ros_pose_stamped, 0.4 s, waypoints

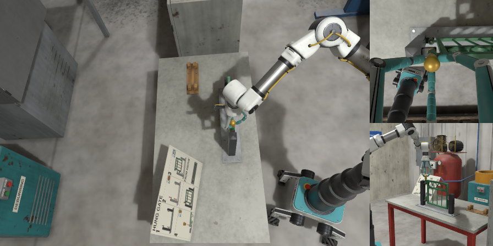R 614 -34 326, 1 0 -100, -16 -99 0, 27, tips 0 -19 198, 18 11 199, -17 10 199. Base. Camera 480 508 1554, 26 -35 -90, -92 -37 -13
pose: {position: {x: 0.6143, y: -0.0345, z: 0.3261}, orientation: {x: 0.997, y: -0.082, z: 0.003, w: 0.002}}
gripper: {position: 0.0269}
thumb: {thumb_x: 0.0000, thumb_y: -0.0189, thumb_z: 0.1985}
index: {index_x: 0.0178, index_y: 0.0105, index_z: 0.1991}
middle: {middle_x: -0.0171, middle_y: 0.0104, middle_z: 0.1993}
base: {forward: 0.0000, left: 0.0000, turn_left: 0.000}

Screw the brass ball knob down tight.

pose: {position: {x: 0.6149, y: -0.0344, z: 0.3270}, orientation: {x: 0.997, y: -0.082, z: 0.003, w: 0.002}}
gripper: {position: 0.0263}
thumb: {thumb_x: 0.0000, thumb_y: -0.0200, thumb_z: 0.1986}
index: {index_x: 0.0185, index_y: 0.0106, index_z: 0.1990}
middle: {middle_x: -0.0179, middle_y: 0.0111, middle_z: 0.1994}
base: {forward: 0.0001, left: 0.0001, turn_left: 0.000}
